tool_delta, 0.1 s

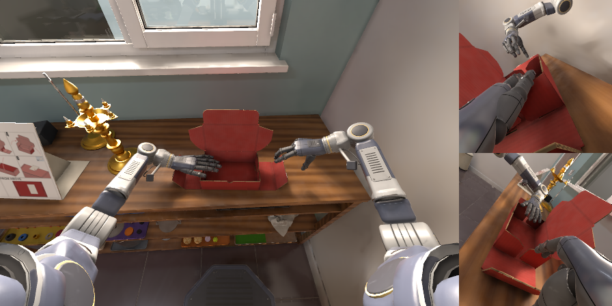R 239 536 394, -31 95 5, -94 -31 15, 96, tips 15 -12 123, 24 106 124, 6 107 125, -10 41 66, -21 39 60. L -125 631 386, 48 87 -10, -88 47 -3, 29, tips 54 -105 74, 27 -143 97, 4 -154 102, -18 -145 97, -43 -124 82. Base. Head 0 50. Camera 631, 0 77 64, 100 0 0

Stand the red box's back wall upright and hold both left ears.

R500500500t500500501i500500500m500499501l500500500 L500503505499501499501t499501502i500500500m500501500r500501501l500499498
